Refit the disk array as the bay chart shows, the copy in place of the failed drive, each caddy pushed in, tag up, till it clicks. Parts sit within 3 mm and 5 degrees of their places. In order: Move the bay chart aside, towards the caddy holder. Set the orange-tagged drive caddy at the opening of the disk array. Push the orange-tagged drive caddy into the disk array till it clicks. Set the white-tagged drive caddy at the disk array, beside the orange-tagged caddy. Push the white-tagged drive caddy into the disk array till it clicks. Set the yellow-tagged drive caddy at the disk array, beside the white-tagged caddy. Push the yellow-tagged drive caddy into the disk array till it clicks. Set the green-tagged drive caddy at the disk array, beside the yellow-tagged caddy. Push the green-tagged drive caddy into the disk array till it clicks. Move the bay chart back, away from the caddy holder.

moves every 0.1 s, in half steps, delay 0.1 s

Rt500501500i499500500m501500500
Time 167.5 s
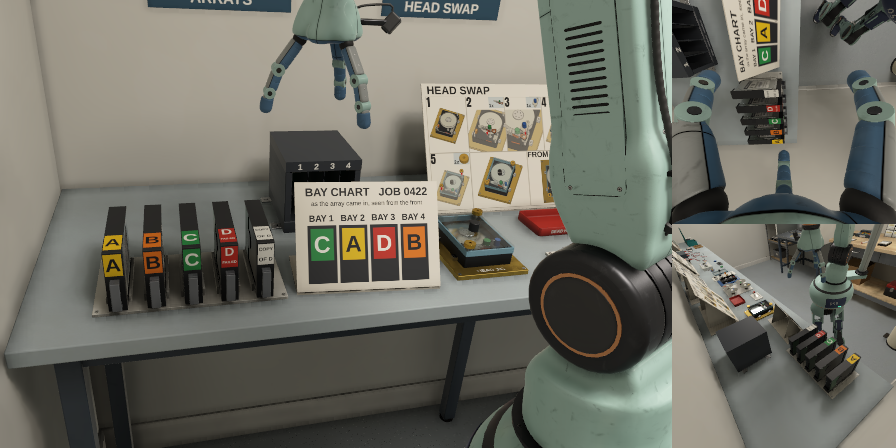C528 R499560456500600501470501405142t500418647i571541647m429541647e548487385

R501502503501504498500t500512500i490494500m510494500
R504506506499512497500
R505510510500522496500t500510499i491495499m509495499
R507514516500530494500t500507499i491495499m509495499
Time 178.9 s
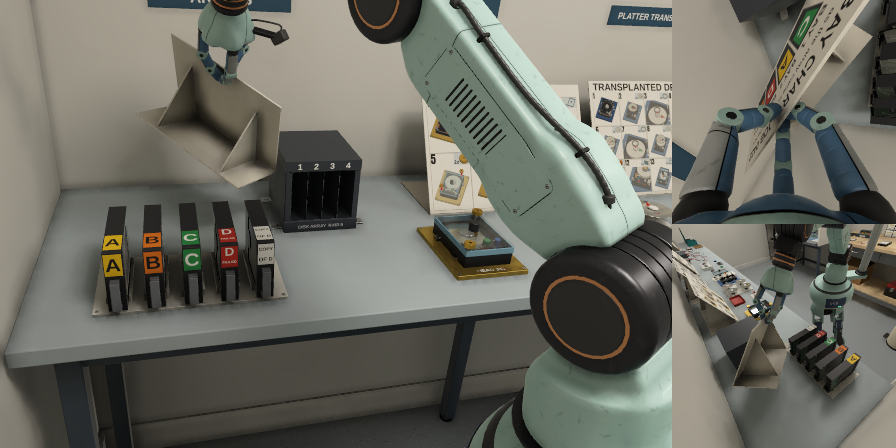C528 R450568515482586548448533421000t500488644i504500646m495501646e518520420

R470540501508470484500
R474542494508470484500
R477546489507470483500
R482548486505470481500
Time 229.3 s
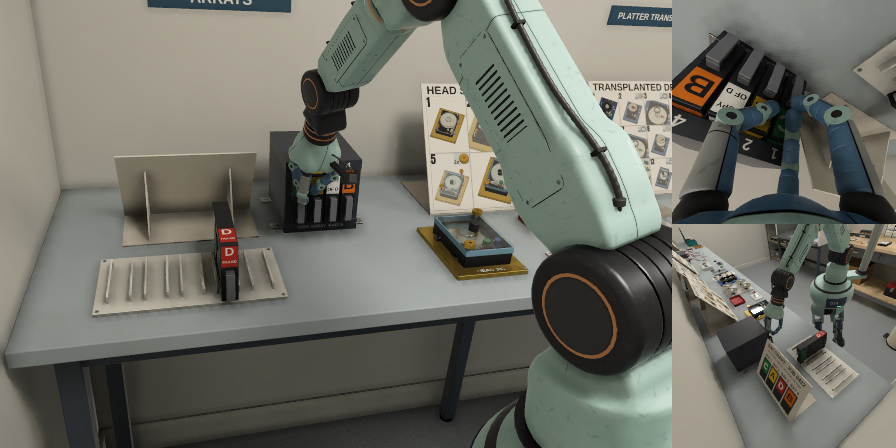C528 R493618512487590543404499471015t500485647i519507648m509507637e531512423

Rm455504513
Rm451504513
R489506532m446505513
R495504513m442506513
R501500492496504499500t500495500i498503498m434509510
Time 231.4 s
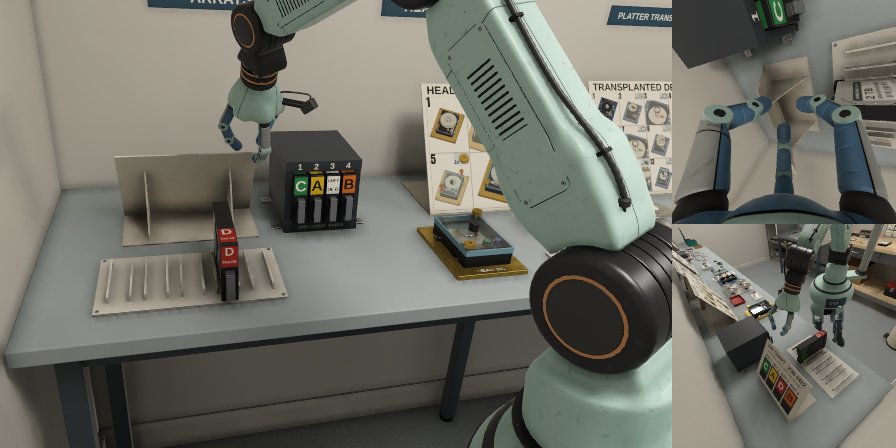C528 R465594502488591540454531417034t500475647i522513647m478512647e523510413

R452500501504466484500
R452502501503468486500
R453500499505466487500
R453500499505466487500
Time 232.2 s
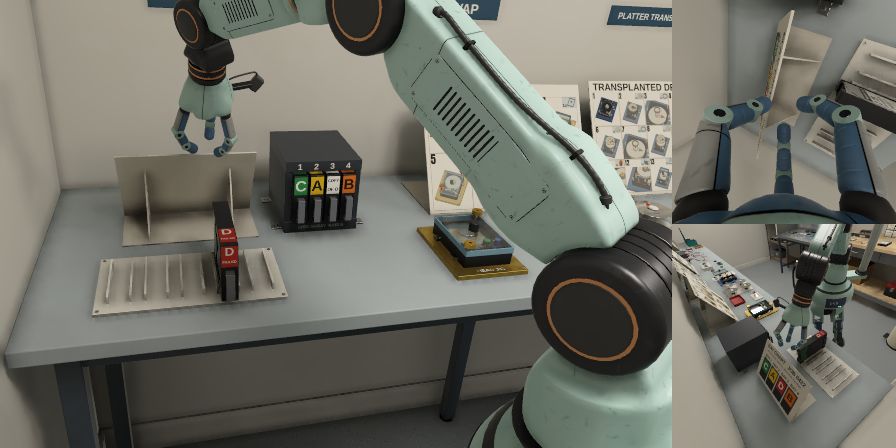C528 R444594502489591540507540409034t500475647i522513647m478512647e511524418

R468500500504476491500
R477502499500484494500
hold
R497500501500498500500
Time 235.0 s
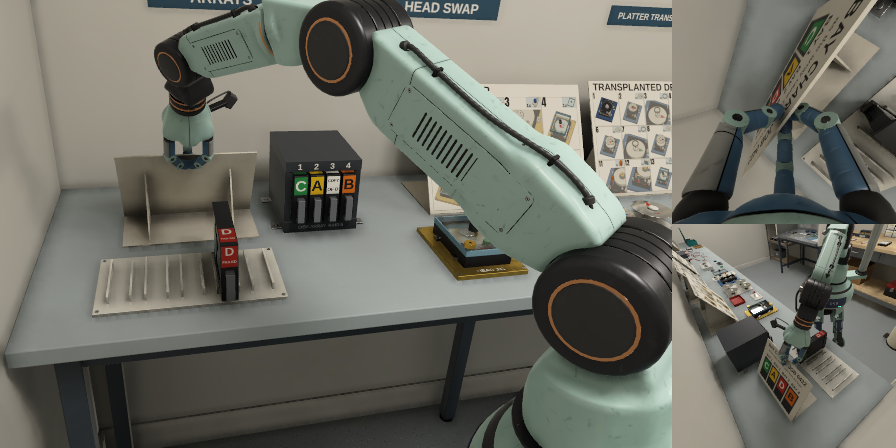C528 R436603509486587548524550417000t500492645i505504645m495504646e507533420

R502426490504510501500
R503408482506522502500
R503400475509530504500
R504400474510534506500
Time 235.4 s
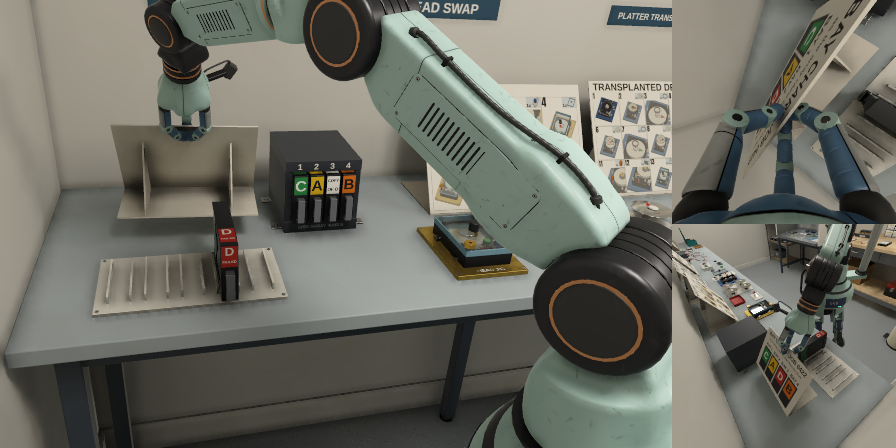C528 R437583505492584554508555417000t500492645i505504645m495504646e508526416

R507408472510534506500
R510416474509536504500
R513428477507536503500
R517442479507536505500
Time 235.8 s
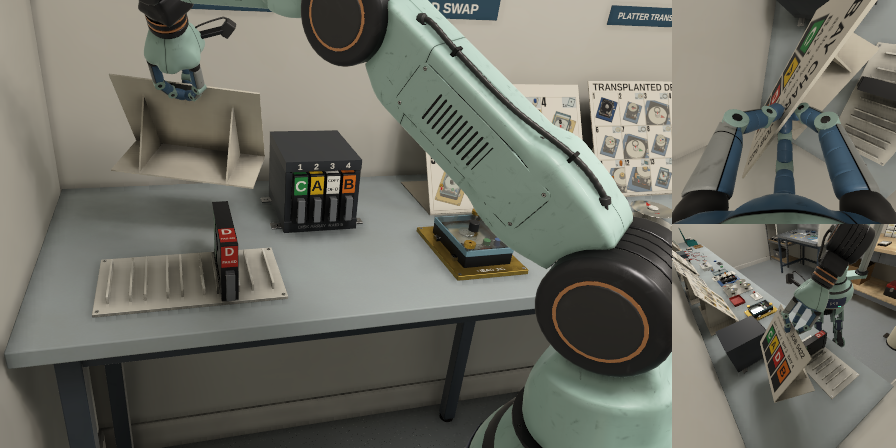C528 R439567500503580560487560421000t500492645i505504645m495504646e507523411

R523460481505536504500
R530472484505538504500
R533486487503538503500
R537494489501538503500
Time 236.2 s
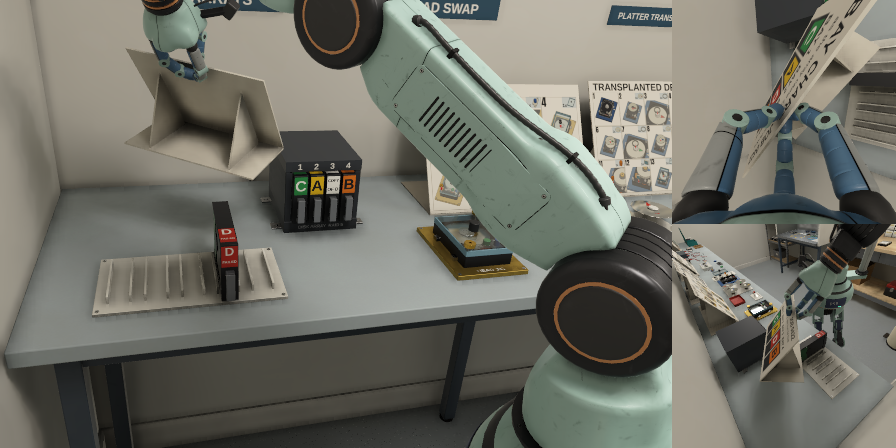C528 R447560496518579559461561431000t500492645i505504645m495504646e505524410

R539502489499538502500
R539504489500538504500
R539504487500536504500
R541504488499536502500
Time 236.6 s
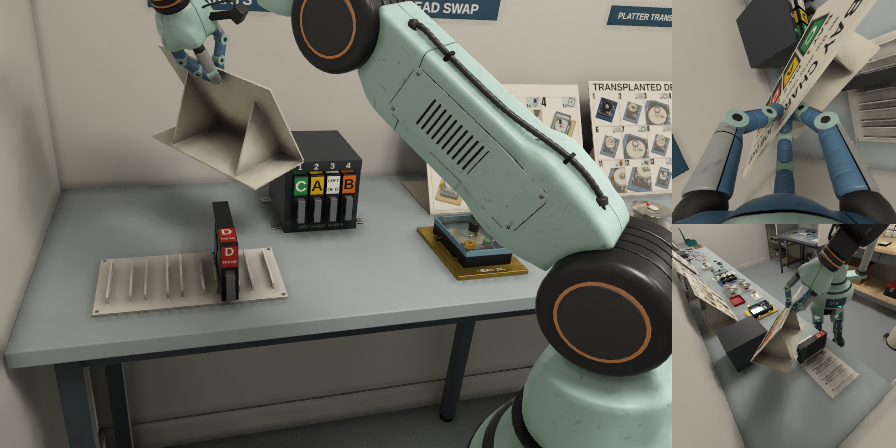C528 R455561494530579553443559443000t500492645i505504645m495504646e505524410

R540504490499538502500
R540504490500538504500
R540504490500536504500
R540502490499536504500
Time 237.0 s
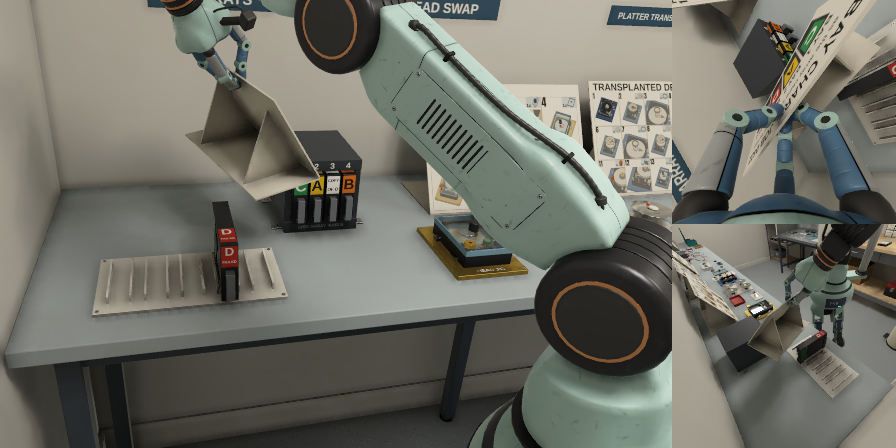C528 R464562491541581543428557462000t500492645i505504645m495504645e506525412

R540504490499538502500
R540504490499538502500
R540504490500538504500
R540502490500536504500
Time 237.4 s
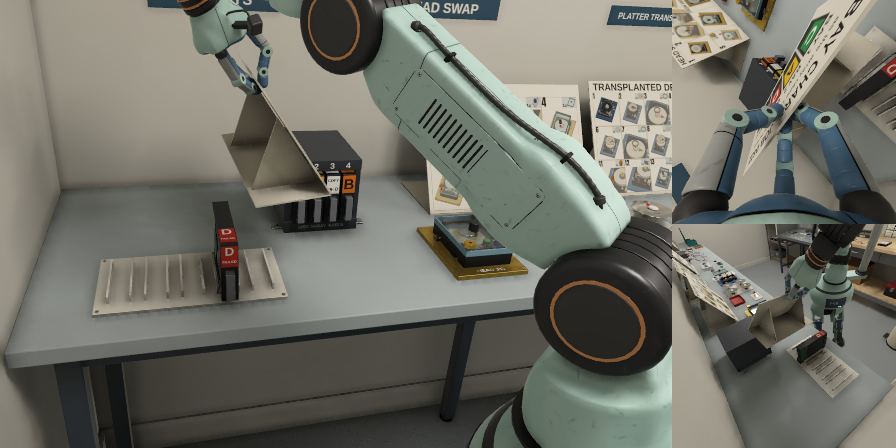C528 R473563489549582530418555484000t500492645i505504645m495504646e508525415

R542504491499536504500
R542504491499538504500
R540504490499538504500
R540506490499536504500
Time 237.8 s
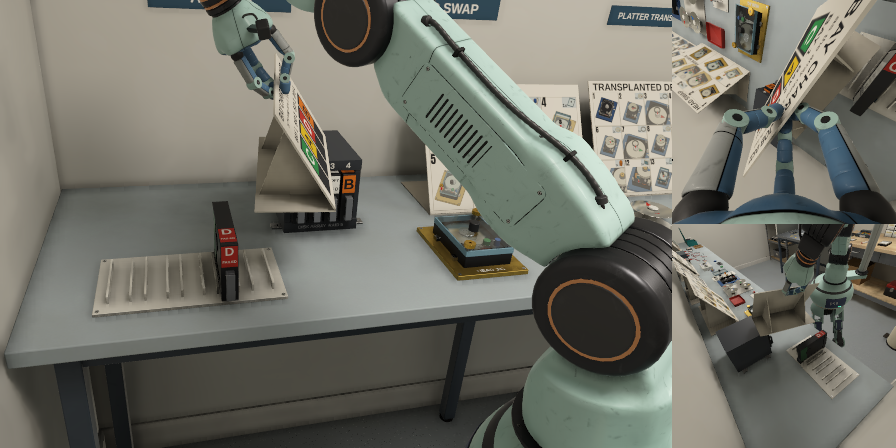C528 R482564486552584515415552507000t500492645i505504645m495504646e512524418

R543506489497536503500
R541506488497536503500
R540508490497538503500
R540508490496538505500
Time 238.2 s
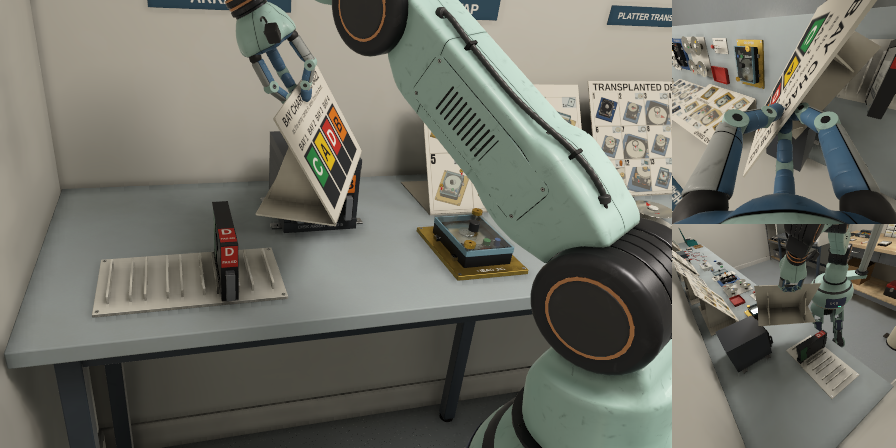C528 R491565483552585499418550530000t500492645i505504645m496504645e516521420

R542510491496536505500
R543512489496536505500
R540514492497538503500
R540516496497538503500
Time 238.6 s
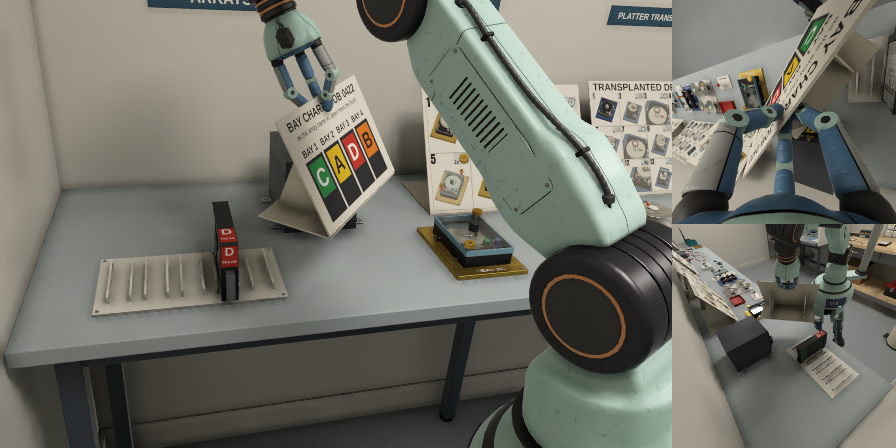C528 R501569480545587481430548553000t500492645i505504645m495504645e523517422

R539524500496536505500
R537528504496536505500
R536534508497536503500
R534540513497536503500
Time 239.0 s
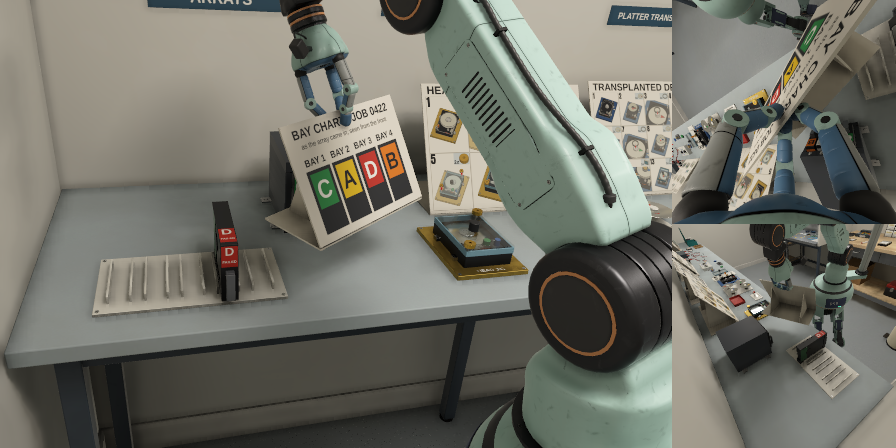C528 R508575481536588469443547567000t500492645i505504645m495504645e529516425

R532544517497536503500
R531548519497538503500
R532554521497538503500
R531558525497536503500
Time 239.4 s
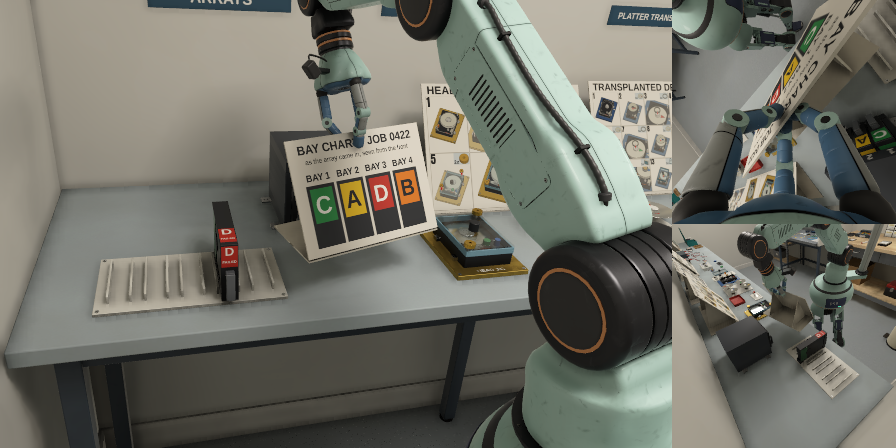C528 R514585484524588458463548579000t500492645i505504645m495504645e534519432

R528556526497534503500
R524550520497530503500
R515530512499520502500
R505508504
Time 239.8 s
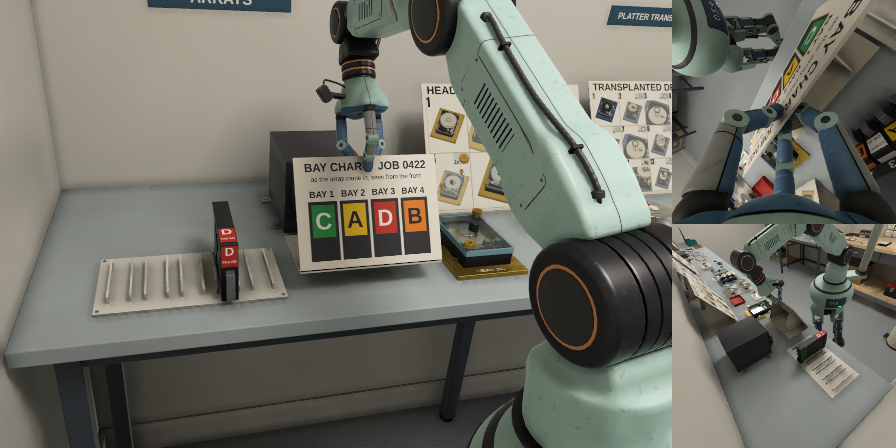C528 R519596489512587452480549585000t500492645i505504645m495504645e538524438

hold
hold
R503512499498504499500
R504524500497510497500
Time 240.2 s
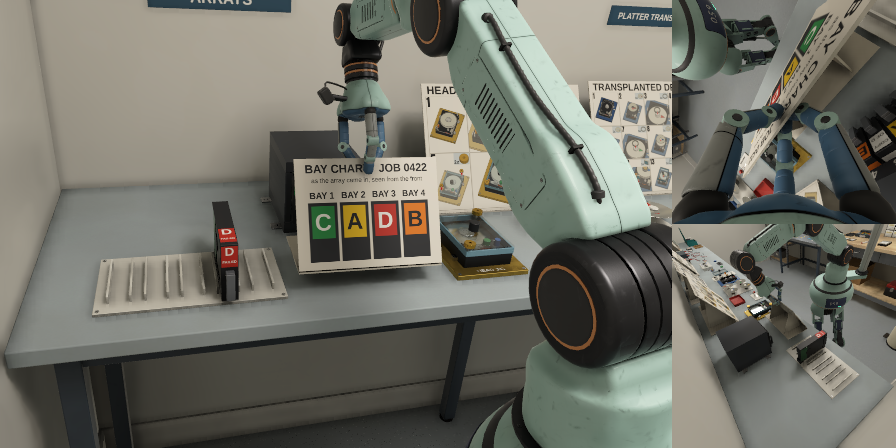C528 R519597488512587452481549585000t500492645i505504645m495504645e538524438

R503534499499510497500
R500540500
R500534500500502500500
R500526500
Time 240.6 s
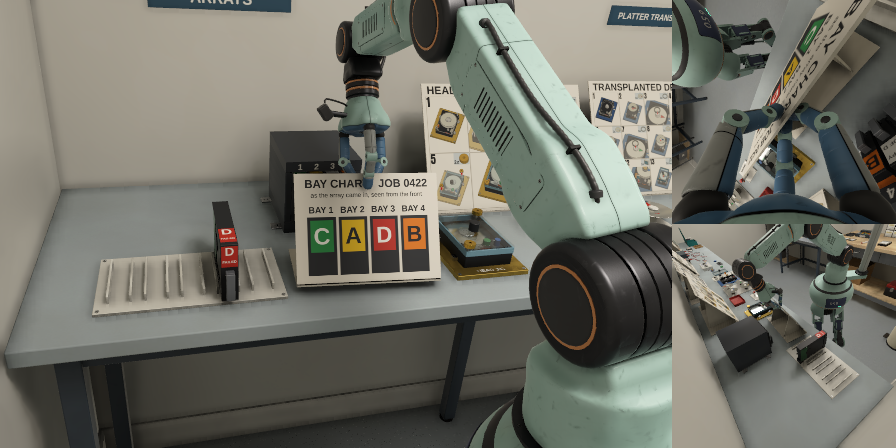C528 R520605488510586451486550585000t500492645i505504645m495504645e538527440

R500514500
hold
hold
Rt500525483i470482472m529482472
Rt500509495i488493492m511493492
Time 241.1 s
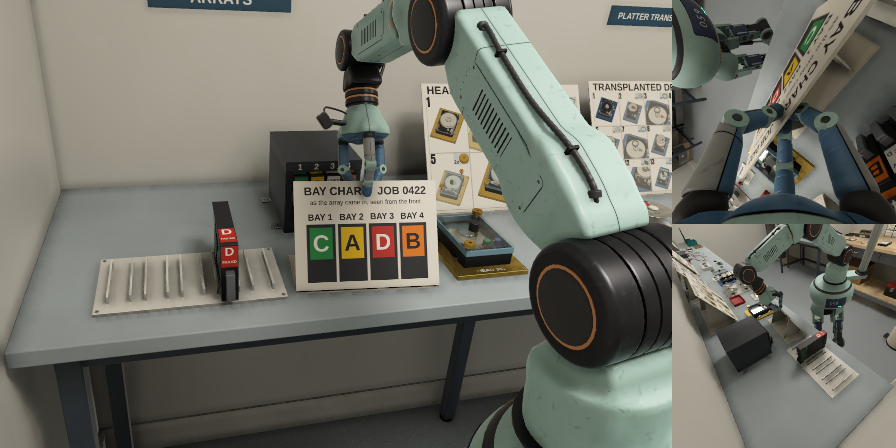C528 R520606488510587451486550585000t500491645i505504646m495504646e538527440

Rt500499500i501500500m499500500
Rt500497500i503501500m498501500
Rt500496500i504502500m496502500
Rt500484500i513507500m486507500
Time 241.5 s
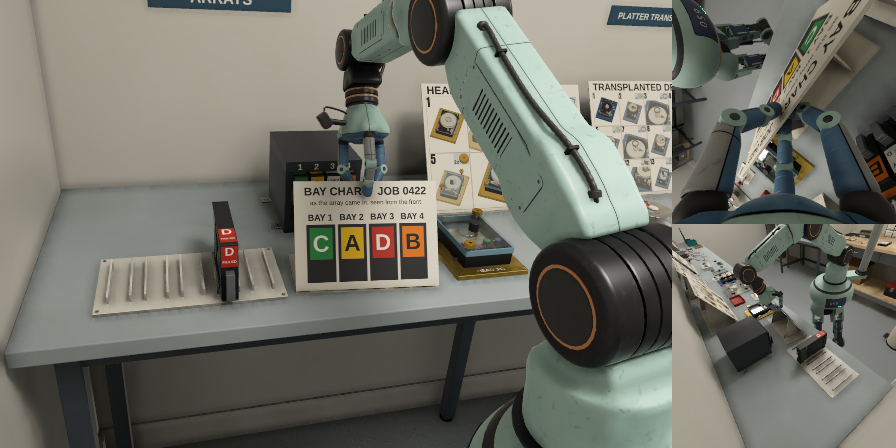C528 R520606488510586451486550585005t500488646i508506646m493506646e538527440

Rt500483500i514507500m485507500
Rt500491500
Rm495502500
Rt500502501i502501501
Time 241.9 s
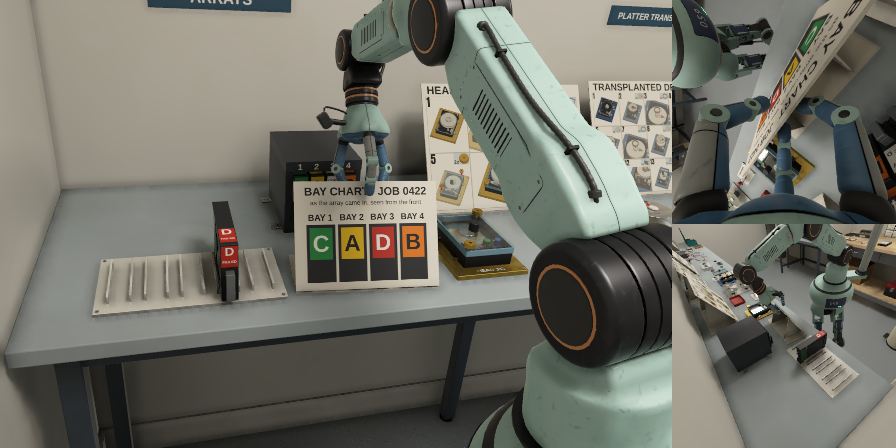C528 R520606488510586451486550585034t500474646i521512646m479512646e538527440

R500498500
R499484508502500501500
R497466518506500500500t500494500i505503500m494503501
R497448525510500502500t500482500i516509500m484509501
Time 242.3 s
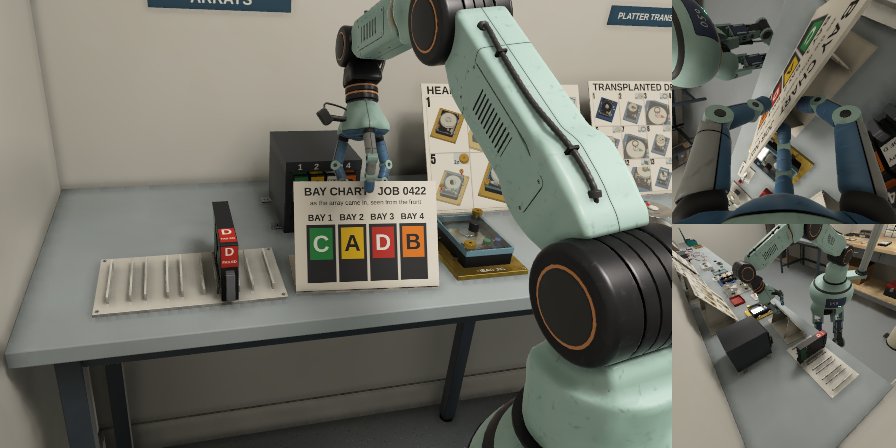C528 R519603490510587453486548586035t500474647i522513647m478513646e538527440

R496438520514500503500t500471500i525514500m474515501
R501432503519500505500t500472500i525514500m475515500
R505430483525500508500t500482499
R508446473527500508500i509505499
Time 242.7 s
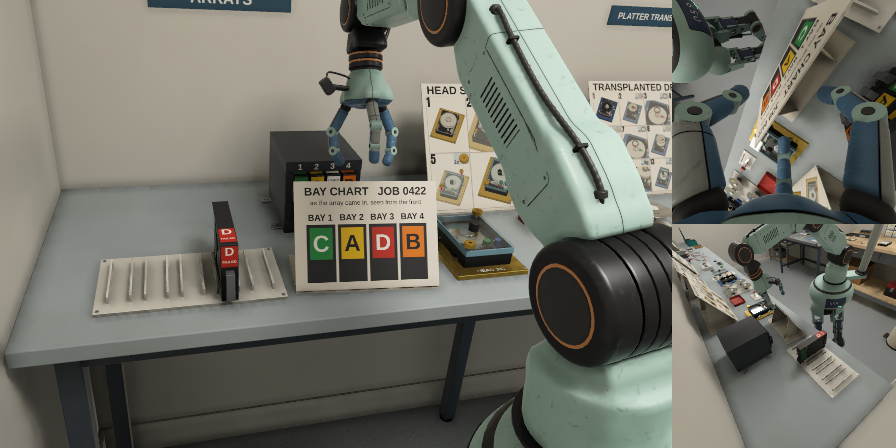C528 R519589492507594466484535592097t500443647i548528647m452528647e541515432

R508468473527500508500
R506488479521500506500
R504496484513500505500
R501500492507500503500
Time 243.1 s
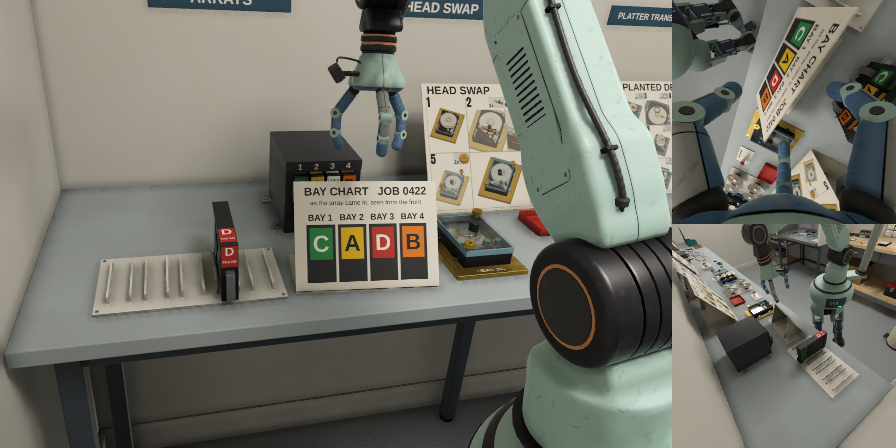C528 R521585487502598481483519597103t500441646i552530647m449530647e544503419

hold
hold
hold
hold
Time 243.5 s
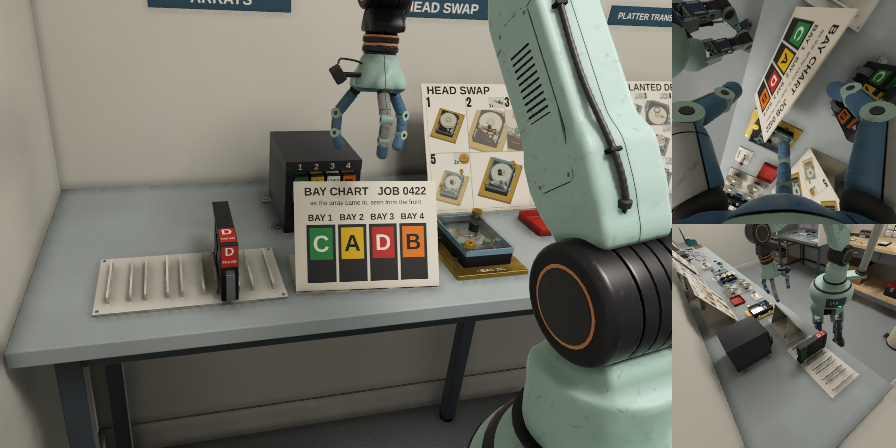C528 R521585487501598482483518597103t500441646i552530647m449530647e544502418

hold
hold
hold
hold
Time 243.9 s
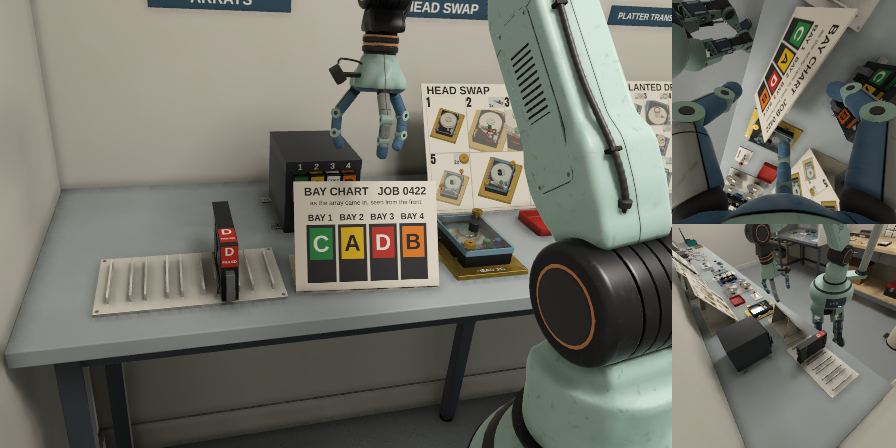C528 R521585487501598482483518597103t500441646i552530647m449530647e544502418

hold
hold
hold
hold
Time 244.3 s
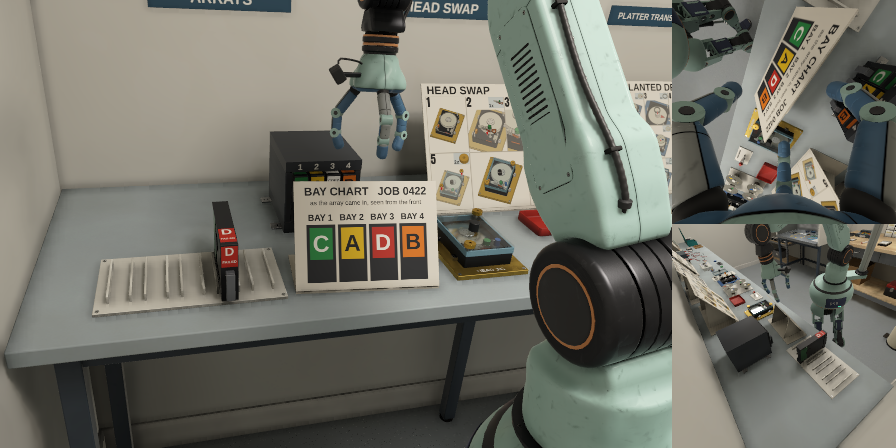C528 R521585487501598482483518597103t500441646i552530647m449530647e544502418

done
